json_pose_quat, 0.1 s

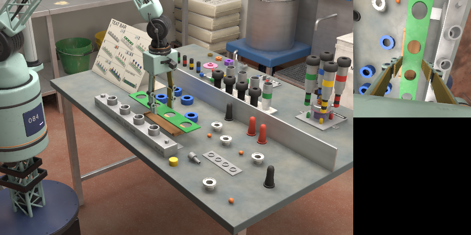R 682 169 85, 1 0 -100, -50 -87 -1, 71. Base. Camera 1433 -1360 939, -36 80 -47, 91 41 0
{"arm": {"position": [0.682, 0.169, 0.085], "rotation": [0.003, -0.966, 0.257, -0.006], "gripper": 0.071}, "base": [0.000, 0.000, 0.000]}

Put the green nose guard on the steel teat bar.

{"arm": {"position": [0.644, 0.138, 0.116], "rotation": [0.000, -0.967, 0.253, -0.002], "gripper": 0.067}}
